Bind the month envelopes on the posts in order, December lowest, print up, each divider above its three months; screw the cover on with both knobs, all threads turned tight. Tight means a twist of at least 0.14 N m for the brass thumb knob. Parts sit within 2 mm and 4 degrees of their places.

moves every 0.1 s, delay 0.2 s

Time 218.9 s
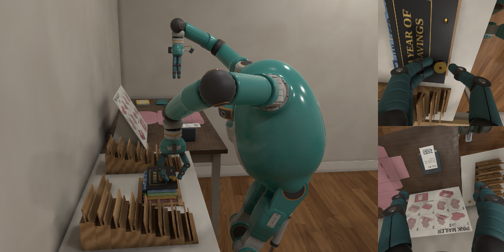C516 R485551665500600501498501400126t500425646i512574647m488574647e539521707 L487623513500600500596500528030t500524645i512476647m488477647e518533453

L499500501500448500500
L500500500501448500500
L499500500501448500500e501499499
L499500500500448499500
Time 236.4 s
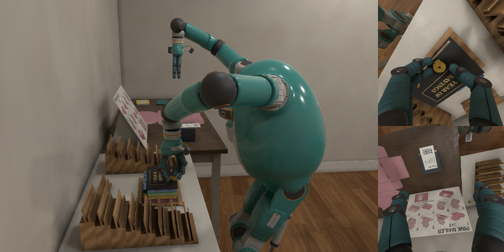C516 R485551665500600501498501400126t500425646i512574647m488574647e539521707 L486623512500600500430500429031t500525645i512476647m488477646e519534452

L500501500500515500500t500496500i500504499m500504500
L499500500500525500500t500500501i500501499m500501500
L499500501500535500500t500497499i500503499m500502499
L500500501499543500500t500493497i500507498m500505498e498498501
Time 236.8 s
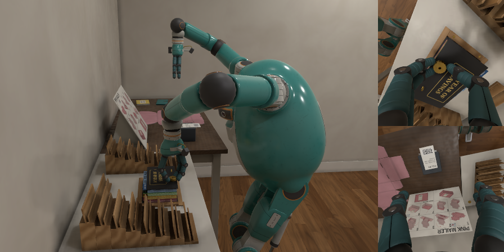C516 R485551665500600501498501400126t500425646i512574647m488574647e539521707 L486624513500600500418500442021t500520645i512481647m488481646e519535452

L500500500499548501500t500489495i500511497m500509497
L500500501500550500500t500490496i500509497
L500499501500550500500t500490497i500509497m500508498e499497502
L500499501500550500500
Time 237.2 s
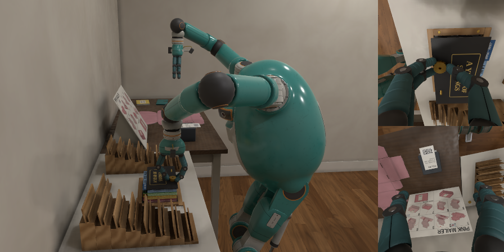C516 R485551665501600501498501400126t500425646i512574647m488574647e538521707 L486624513500600500400500505018t500518644i512483646m488483646e518534453

L500500501500550501500i500509497
L501500501500550501500t500489496m500508497
L501499501500550500500e500498500
L501500500499550500500
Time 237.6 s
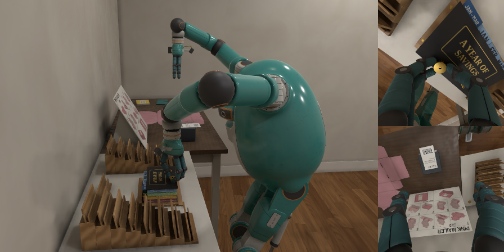C516 R485551665500600501498501400126t500425646i512574647m488574647e539521707 L486624513500600500430500572017t500518645i512483646m488483646e518534453

L501500500499550500500
L501499500500550500500e500497501
L501499500500550500500
L501500500500549501500
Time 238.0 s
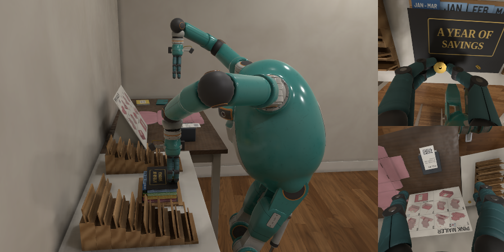C516 R485551665500600501498501400126t500425646i512574647m488574647e539521707 L487624513500600499498501600017t500518645i512483646m488483646e518534453

L501500500500549500500
L501499500500550500500e500497501
L501500500500550500500
L501499499500550500500
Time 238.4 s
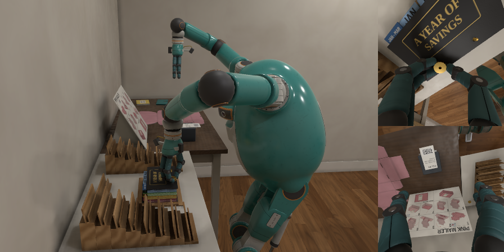C516 R485551665500600501498501400126t500425646i512574647m488574647e539521707 L487624513500600500566500575017t500518645i512483646m488483646e518533453

L500499499500547500500
L500500500500529501500
L500499500500510501500
L500499500500502500500
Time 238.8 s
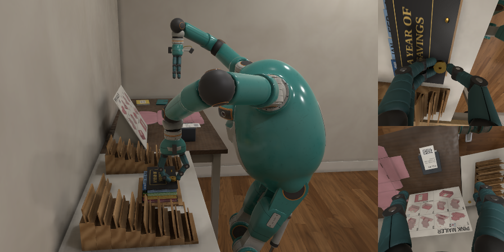C516 R485551665500600501498501400126t500425646i512574647m488574647e539521707 L487624513500600500599499515017t500518645i512483646m488483646e518533453

hold
hold
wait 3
L500499500
hold
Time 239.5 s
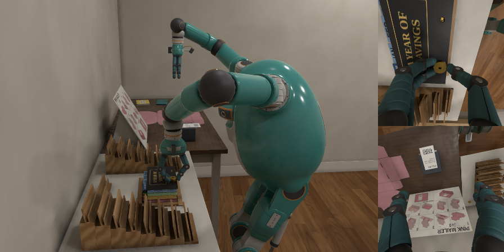C516 R485551665500600501498501400126t500425646i512574647m488574647e539521707 L487624513500600500599500511017t500518645i512483646m488483646e518533453

hold
L500499500500503500500t500484493i500514495m500513496
L500499499500507500500t500482492i500516494m500514495
L500499499500511500500t500481492m500515495
L500499499499514500500i500516494e499496501
L500499498499515500500
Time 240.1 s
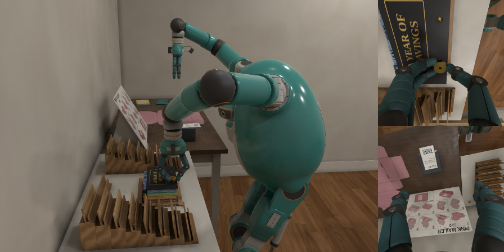C516 R485551665500600501498501400126t500425646i512574647m488574647e539521707 L487624513500600500600500504016t500518645i512484646m488484646e518533453

L500499498500513500500
L500499498500508500500
hold
hold
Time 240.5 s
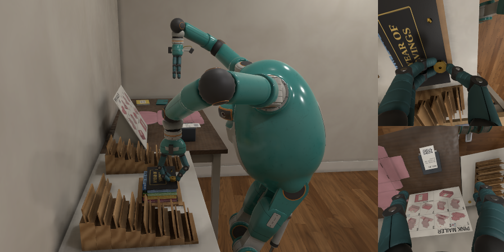C516 R485551665500600501498501400126t500425646i512574647m488574647e539521707 L487624513500600500599500484016t500517645i512484646m488484646e518532453

L500500500500500500500
hold
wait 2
L500499499500505500500
L499499498500512500500t500484493i500514494m500512495
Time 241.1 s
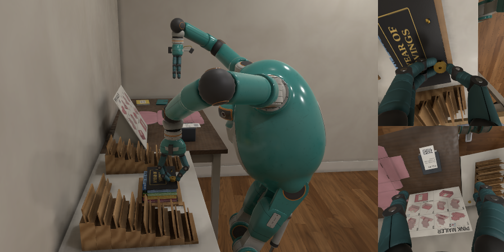C516 R485551665500600501498501400126t500425646i512574647m488574647e539521707 L487624513500600500599500483016t500517645i512484646m488484646e518532453

L499499498500522500500t500486495i500513495m500511496
L499499498500530501500t500488496i500512496m500509497
L499499498499533501500t500489496i500511496
L499499499499531500500t500489496m500507498
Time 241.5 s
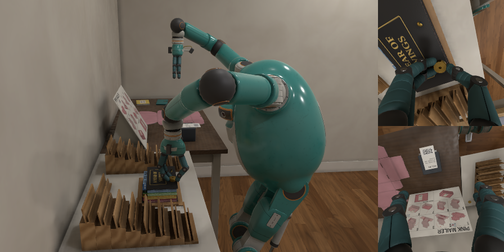C516 R485551665500600501498501400126t500425646i512574647m488574647e539521707 L487624512500600500592500460017t500518645i512483646m488484646e518532453

L499499499500520500500t500490496m500505498
Li500512496m500503499
Lt500492497m500502499
Li500512496m500501499
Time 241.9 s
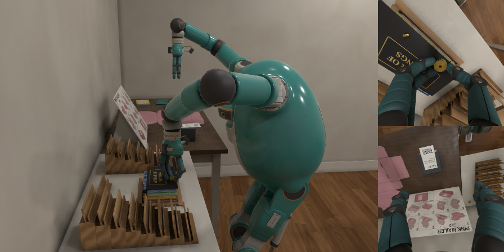C516 R485551665500600501498501400126t500425646i512574647m488574647e539521707 L486624512500600500572500431017t500518645i512481647m488486646e519533453

Lt500494498i500509497
L501499501500498500500t500498499i500503499m500501500
L502498502500492500500t500501500i500499500m500499500e498496503
L502498502500480500500t500502500i500498500m500498500
L501499502500467500500t500503500i500497500m500497500
